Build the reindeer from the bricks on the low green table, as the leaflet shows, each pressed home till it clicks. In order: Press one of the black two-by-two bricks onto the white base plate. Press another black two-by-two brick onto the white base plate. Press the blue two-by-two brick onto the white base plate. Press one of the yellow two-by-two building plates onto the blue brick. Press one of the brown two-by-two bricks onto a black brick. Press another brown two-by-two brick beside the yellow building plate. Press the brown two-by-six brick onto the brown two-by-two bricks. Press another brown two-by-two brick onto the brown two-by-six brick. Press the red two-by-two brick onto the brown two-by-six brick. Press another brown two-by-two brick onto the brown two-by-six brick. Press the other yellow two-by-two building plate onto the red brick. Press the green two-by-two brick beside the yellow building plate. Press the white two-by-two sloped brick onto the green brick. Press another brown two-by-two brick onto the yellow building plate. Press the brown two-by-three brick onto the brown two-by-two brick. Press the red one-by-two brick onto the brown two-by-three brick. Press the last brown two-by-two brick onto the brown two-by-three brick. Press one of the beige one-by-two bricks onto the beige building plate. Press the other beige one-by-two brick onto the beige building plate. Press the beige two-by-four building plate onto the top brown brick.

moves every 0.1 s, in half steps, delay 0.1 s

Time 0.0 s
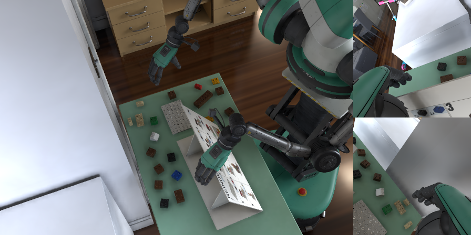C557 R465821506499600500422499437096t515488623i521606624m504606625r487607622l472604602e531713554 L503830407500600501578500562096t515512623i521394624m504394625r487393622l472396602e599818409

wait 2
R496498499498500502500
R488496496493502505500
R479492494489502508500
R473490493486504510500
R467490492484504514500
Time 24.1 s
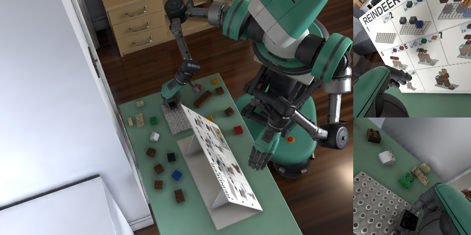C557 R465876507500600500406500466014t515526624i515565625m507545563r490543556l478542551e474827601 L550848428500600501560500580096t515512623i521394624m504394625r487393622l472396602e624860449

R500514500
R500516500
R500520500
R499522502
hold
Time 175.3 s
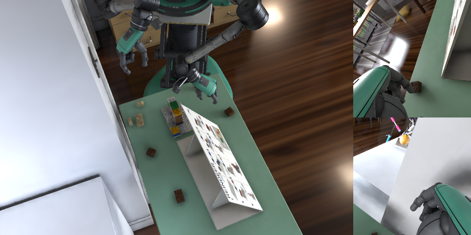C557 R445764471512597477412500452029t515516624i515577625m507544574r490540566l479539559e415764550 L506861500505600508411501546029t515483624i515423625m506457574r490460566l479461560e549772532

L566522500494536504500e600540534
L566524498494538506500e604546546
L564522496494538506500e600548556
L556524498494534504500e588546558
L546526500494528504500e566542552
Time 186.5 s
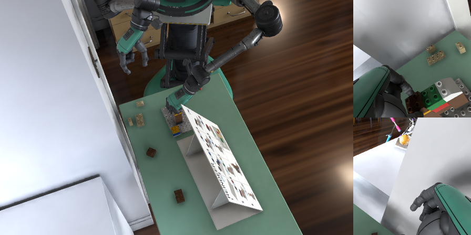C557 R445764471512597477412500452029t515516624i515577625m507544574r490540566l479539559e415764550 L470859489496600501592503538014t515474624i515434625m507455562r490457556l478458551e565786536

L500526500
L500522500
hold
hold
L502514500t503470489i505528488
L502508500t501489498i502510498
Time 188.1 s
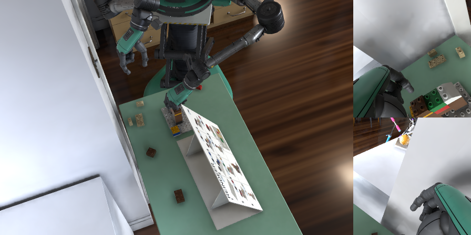C557 R444764471512597477412500452029t515516624i515577625m507544574r490540566l479539559e415764550 L471851492496600502593503538030t515484624i515422625m507456569r490459561l478460555e567782538

L506440548m500500503e528472524
L506448544r500500502l500500501e522470522
L504460534
L504472526
L502486514
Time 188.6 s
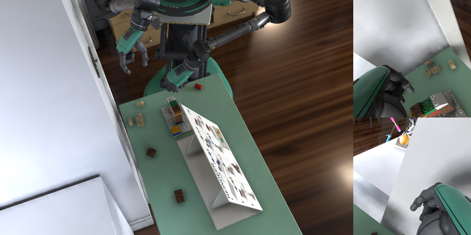C557 R445764471512597477412500452029t515516624i515577625m507544574r490540566l479539559e415764550 L473837502496600501592503538030t515484624i515423625m507456574r490460566l478461559e574775543

hold
hold
hold
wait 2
B499504499
B496511498
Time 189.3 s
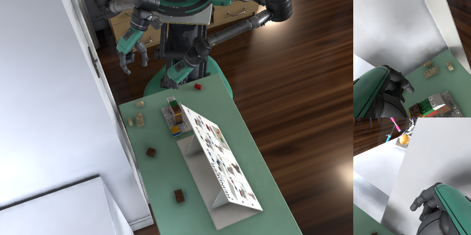C557 R445764471512597477412500452029t515516624i515577625m507544574r490540566l479539559e415764550 L473835504496600502593503538030t515484624i515423625m507456574r490460566l478461559e574775544

B492519497
B489527496
B487534495
B485541494
B483545493
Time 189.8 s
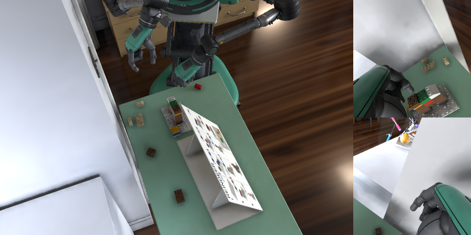C557 R451764473512597477412500453029t515516624i515577625m507544574r490540566l479539559e425764553 L480835506497600502593502537030t515484624i515423625m507456574r490460566l478461559e584775545

B482549493
B481552492
B481553492
B480553492
B481551493
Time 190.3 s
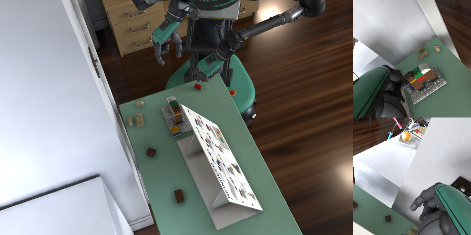C557 R476764479512597477411500455029t515516624i515577625m507544574r490540566l479539559e450764559 L505835511497600502594503534030t515484624i515423625m507456574r490460566l478461559e608775548

B482549493
B483545493
B485540494
B487534495
B490527496
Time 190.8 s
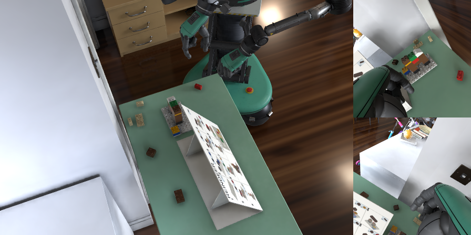C557 R498764484511597477410500457029t515516624i515577625m507544574r490540566l479539559e473764565 L528835516496600502595503532030t515484624i515423625m507456574r490460566l478461559e632775550

L496500500500500500500 B493519497
B496511498
B500505499
B504506499
B510513499
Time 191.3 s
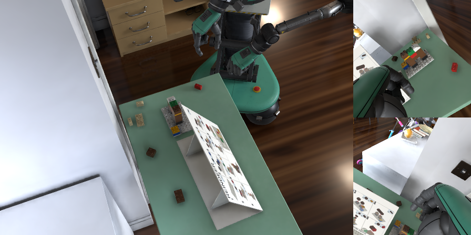C557 R506764486510597476409500458029t515516624i515577625m507544574r490540566l479539559e482764567 L536835517496600502595503531030t515484624i515423625m507456574r490460566l478461559e640775550

B515522498
B520531497
B525538496
B530543495
B533547495
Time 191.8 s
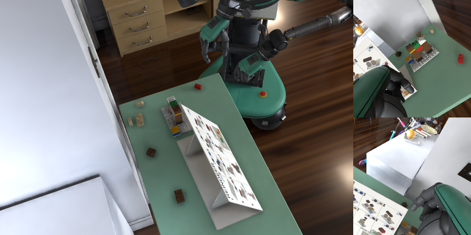C557 R514764476511597476409500459029t515516624i515577625m507544574r490540566l479539559e491764557 L545835507496600502595503530030t515484624i515423625m507456574r490460566l478461559e649775538

B536552494
B538556494
B539557494
B539558494
B540557494
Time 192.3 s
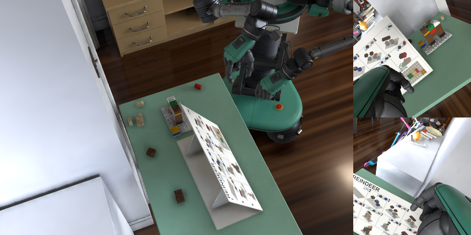C557 R532764452510597476408500461029t515516624i515577625m507544574r490540566l479539559e511764534 L564835483496600502596503528030t515484624i515423625m507456574r490460566l478461559e669775513

L498498500 B539556494
B537553494
B533549494
B530544495
B526538496
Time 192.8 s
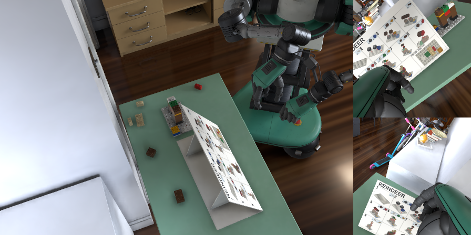C557 R551764427509597476407500463029t515516624i515577625m507544574r490540566l479539559e532764510 L583835457496600502596503526030t515484624i515423625m507456574r490460566l478461559e689775485

B522532497
B517525498
B511517499
B505508499
B503502499
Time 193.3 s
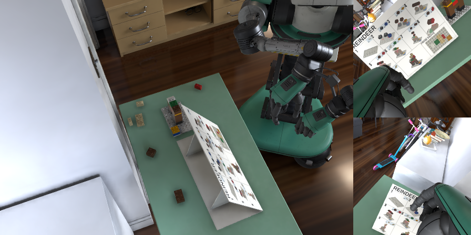C557 R562764414509597476407500464029t515516624i515577625m507544574r490540566l479539559e543764496 L594835443496600502597503525030t515484624i515423625m507456574r490460566l478461559e700775470

B507499499
B514499499
B520499499
B526499499
B531499498
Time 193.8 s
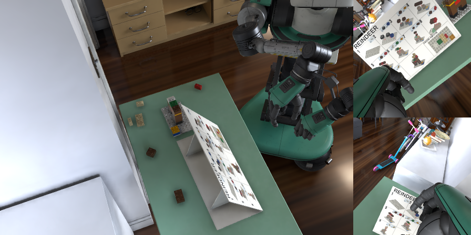C557 R559764410509597476407500464029t515516624i515577625m507544574r490540566l479539559e541764492 L592835439496600502597503525030t515484624i515423625m507456574r490460566l478461559e698775465

B534499498
B536499497
B537498498
B538498498
B536498498
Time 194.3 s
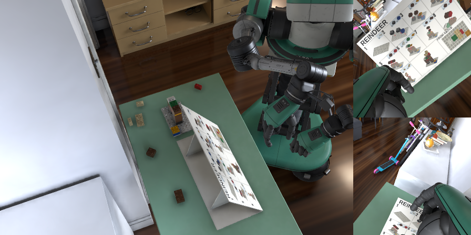C557 R554764396509597476406500465029t515516624i515577625m507544574r490540566l479539559e535764476 L586835424496600502597503524030t515484624i515423625m507456574r490460566l478461559e692775448

B533499497
B529499498
B524499498
B519499499
B512499499
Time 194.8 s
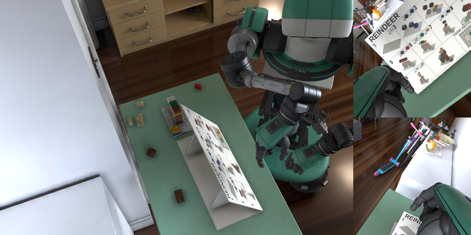C557 R546764379509597476406500465029t515516624i515577625m507544574r490540566l479539559e529764461 L579835407496600502597503524030t515484624i515423625m507456574r490460566l478461559e686775432

hold
hold
hold
hold
hold
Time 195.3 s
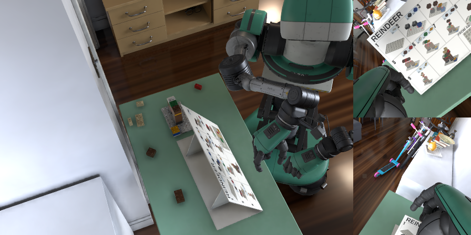C557 R545764377509597476406500466029t515516624i515577625m507544574r490540566l479539559e528764459 L578835405496600502597503523030t515484624i515423625m507456574r490460566l478461559e684775429

hold
hold
hold
hold
hold
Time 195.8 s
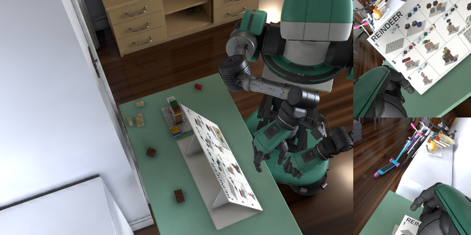C557 R545764376509597476406500466029t515516624i515577625m507544574r490540566l479539559e528764459 L578835405496600502597503523030t515484624i515423625m507456574r490460566l478461559e684775429

hold
R500504498 L500504500e499520496
R500520498e497520492 L500518500e509564491
R499540496502500500500e488536490 L500540500502500500500e509608482
R497556494e480544489 L501556496e507630481
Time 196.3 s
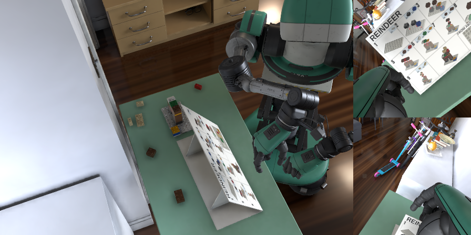C557 R545766376509597476406500466029t515516624i515577625m507544574r490540566l479539559e528765458 L578836405496600502597503523030t515484624i515423625m507456574r490460566l478461559e685780428

R497562494e474544492 L499562496e503634481
R498558498e473540494 L500560498e500626484
R500548502e477536495 L500550502500500500500e498614486
R501538506e481532497 L502542502e496604486
R503530506e487528496 L500532502e492600485
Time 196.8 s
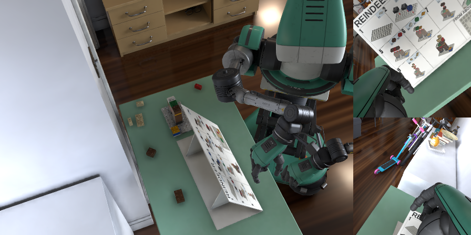C557 R544782375509597476406500466029t515516624i515577625m507544574r490540566l479539559e521777456 L578852404496600503597503523030t515484624i515423625m507456574r490460566l478461559e686812424

R501516506e493522497 L500520502498500498500e487592484
R501500508498500500500e498506502 L500502502e489562492
R503492508 L500494502498500500500e493526497
R503492506 Le498504502
hold
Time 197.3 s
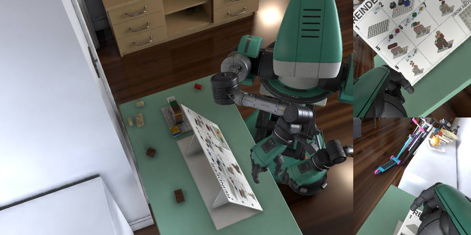C557 R545784376509596475406500466029t515516624i515577625m507544574r490540566l479539559e520780456 L578855404496600502597503523030t515484624i515423625m507456574r490460566l478461559e684830421

hold
E497499
E482495
E456488
E423478
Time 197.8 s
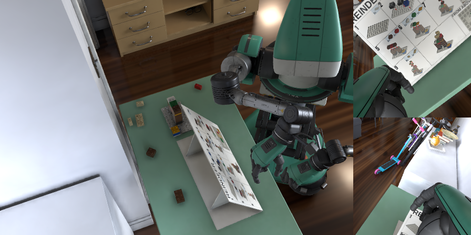C557 R545785376509597475406500466029t515516624i515577625m507544574r490540566l479539559e520780456 L578855405496600502597503523030t515484624i515423625m507456574r490460566l478461559e684830422

E390469
E363462
E344456
E335454
E336454
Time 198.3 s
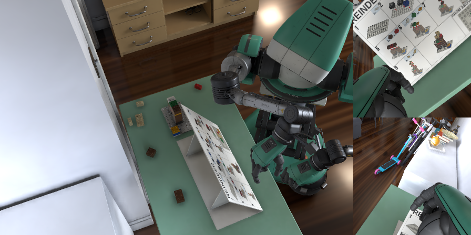C557 R545785376509597475406500466029t515516624i515577625m507544574r490540566l479539559e520780456 L578856405496600502597503523030t515484624i515423625m507456574r490460566l478461559e684830422

E346457
E366462
E394470
E428480
hold
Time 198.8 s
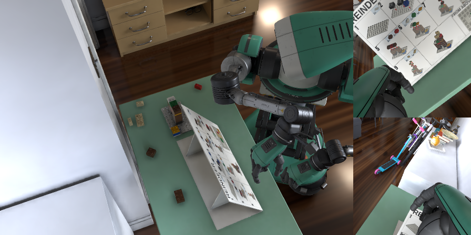C557 R545785376509597475406500466029t515516624i515577625m507544574r490540566l479539559e520780456 L578856405496600502597503523030t515484624i515423625m507456574r490460566l478461559e684830422

hold
hold
hold
hold
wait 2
R482506506502492500500t500494500i500506500e474498511
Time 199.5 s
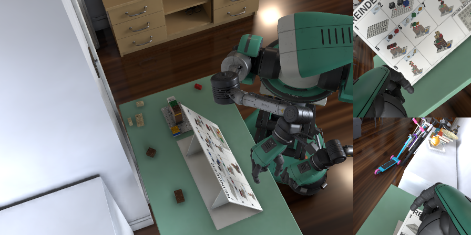C557 R545785376509597475406500466029t515516624i515577625m507544574r490540566l479539559e520780456 L578856405496600502597503523030t515484624i515423625m507456574r490460566l478461559e684830422

R462514515502486500500t500492500i500508500e445500523
R438524521504478502500e419508536
R425532526506470502500e405522544 L498498502
R413540528506464502500e399532550
R409544530506462502500
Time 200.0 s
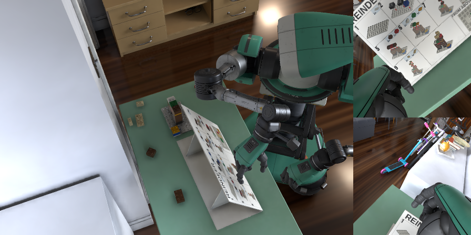C557 R532790381511597480414500450041t515509624i515585625m507544574r490540566l479539559e505782462 L578855405496600502597503523030t515484624i515423625m507456574r490460566l478461559e684831421

R407550526506462504500
R406552520506462504500
R408558516504462504500
R410560512504462506500
R412562510504462506500
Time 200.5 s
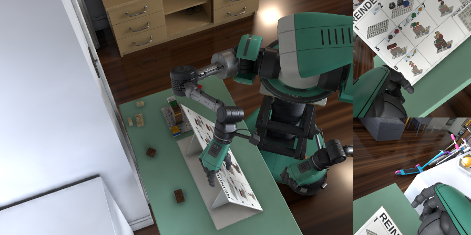C557 R509804386513598489435500424041t515508624i515585625m507544574r490540566l479539559e484795476 L578855405496600502597503523030t515484624i515423625m507456574r490460566l478461559e684831421

R414564508504462506500e461536555
R414566508504462506500e467536553
R414566508502462506500e473538547
R416570510502462506500e479538539
R418570514502462506500e481532540
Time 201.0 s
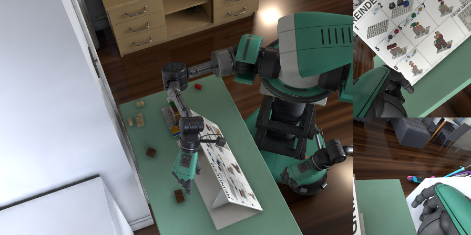C557 R489819388511599496461501408041t515508624i515585625m507544574r490540566l479539559e474805489 L578855405496600502597503523030t515484624i515423625m507456574r490460566l478461559e684830421

R422572520500460506500
R425578524500460506500
R429576526500462508500
R435580532500462508500
R443584533500462508500
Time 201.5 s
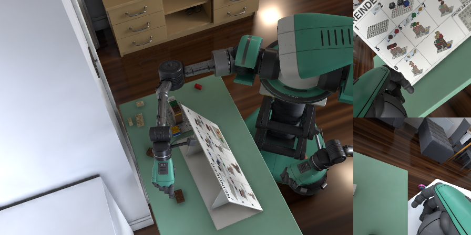C557 R469838393506600500495500400041t515508624i515585625m507544574r490540566l479539559e470813498 L578855405496600502597503523030t515484624i515423625m507456574r490460566l478461559e684831421

R453588531500462506500
R485592524500464506500
R520588518498470506500e498518520
R550574509498482504500
R558558503
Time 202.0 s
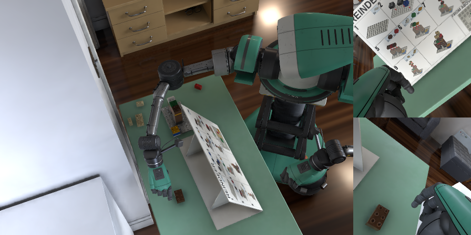C557 R463863400500600501527501404041t515508624i515585625m507544574r490540566l479539559e469820504 L578855405496600502597503523030t515484624i515423625m507456574r490460566l478461559e684831421

R546552499
R524540497
R508524500
hold
hold
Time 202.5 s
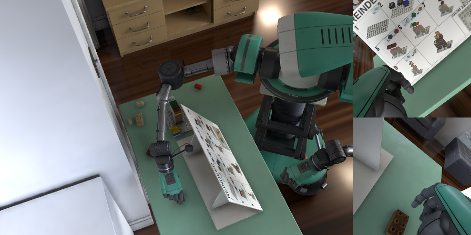C557 R471873400500600501528501404041t515508624i515585625m507544574r490540566l479539559e469822505 L578856405496600502597503523030t515484624i515423625m507456574r490460566l478461559e684830422

hold
R504522504t500504500i500497500
R506542506t500506500i500495500
R506544506i500495500
R502526502t500504500i500495500
R500512502t500503500i500495500
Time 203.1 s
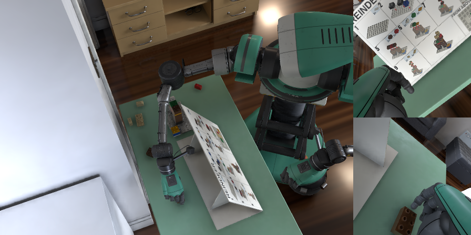C557 R471879401500600501528501404034t515513624i515581625m507544574r490540566l479539559e469824506 L578856405496600502597503523030t515484624i515423625m507456574r490460566l478461559e684830422

Rt500503500i500495500
Rt500503500i500495500
Rt499500500i500499500
Rt501516498i502485497m500500499r500500499l500500499
Rt503531492i504470491m500500497r500500497l500500497
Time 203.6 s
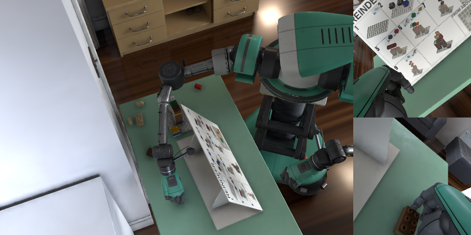C557 R471881401500600501528501404029t515515624i515576626m507544574r490540566l479539559e469825506 L578855405496600502597503523030t515484624i515423625m507456574r490460566l478461559e684830422

Rt504542485i506460484l501500497
Rt504540486m500500497r500500497
Rt504541485i506459483m500500497r500500497l501501498
Rm500500497l501501498
R500496500m500500497r500500497l500500498
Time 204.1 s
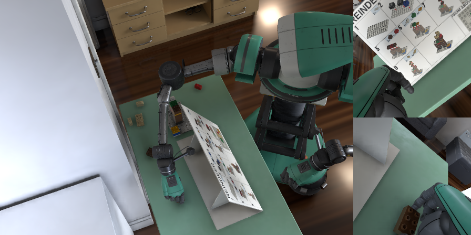C557 R471881401500600501528501404025t515519624i515574625m507544570r490540562l479539556e469825506 L578855405496600502597503523030t515484624i515423625m507456574r490460566l478461559e684830422

R500482500m500500497l500500498
R500464500m500500497r500501497l500500498
R502442500498494500500
R502426500500488500500m500501497r500501498l500501498
R500412500500484498500e500478488
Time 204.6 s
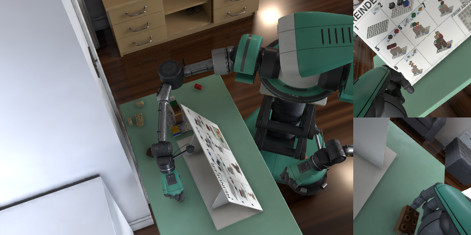C557 R471874401500600500530500404025t515519624i516575625m507544565r490541558l479540553e469823507 L578855405496600502597503523030t515484624i515423625m507456574r490460566l478461559e684830422

R500410500500482498500e500476484
R498406500500482500500r500502499l500501499e502476480
R500408500502482500500e503480476
R500412498500484500500e505480474
R500426500500486500500e505484476
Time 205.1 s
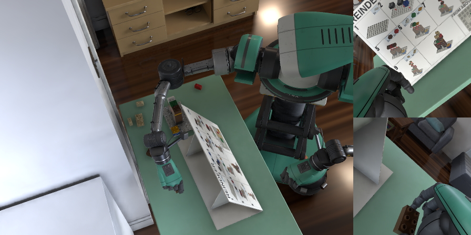C557 R471851401500600500544500410026t515519624i516575625m507545563r490543556l478542551e469818503 L578855405496600502597503523030t515484624i515423625m507456574r490460566l478461559e684830422

R500442500500488500500e504480480
R500460502502492500500e504486484
R500478500502496500500
R500488500500498500500
hold
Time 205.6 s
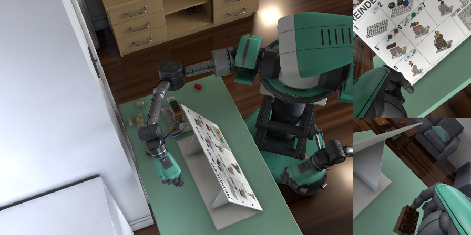C557 R471838401500600500552500414026t515519624i516575625m507545563r490543556l478542550e470814498 L578855405496600502597503523030t515484624i515423625m507456574r490460566l478461559e684830421

hold
hold
Rt505541485 B493498497
R500500500 B482494491
B467490485
B455487480
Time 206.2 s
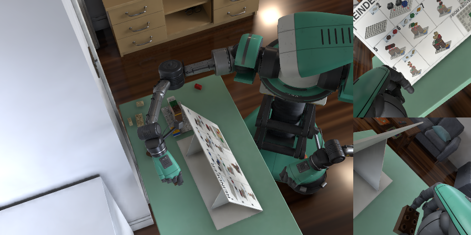C557 R470839404500600501551501414026t515519624i516575625m507545563r490543556l478542550e470814502 L577856407496600503597503522030t515484624i515423625m507456574r490460566l478461559e683831424

B445484475
B440483472
B437482471
B437482471
B441483472
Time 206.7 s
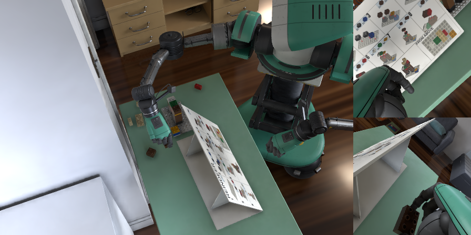C557 R461838445500600500543500410026t515519624i516575625m507545563r490543556l478542550e470814542 L568855439497600503599503514030t515484624i515423625m507456574r490460566l478461559e675830445

B448485475
B457488480
B469491486
B483495492
Rt506541485
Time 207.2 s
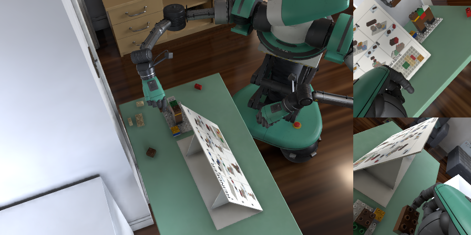C557 R457838481500600500536500407026t515519624i516575625m507545563r490543556l478542550e473814579 L563855467497600502600503506030t515484624i515423625m507456574r490460566l478461559e670830466

hold
hold
hold
hold
hold
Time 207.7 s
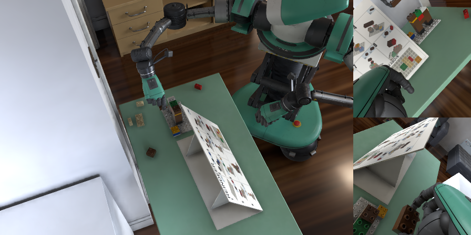C557 R457838484500600500536500407026t518519624i516574625m507545563r490543556l478542550e473814580 L562856469497600503600503505030t515484624i515423625m507456574r490460566l478461559e669830466

hold
hold
hold
hold
E509501
E532503
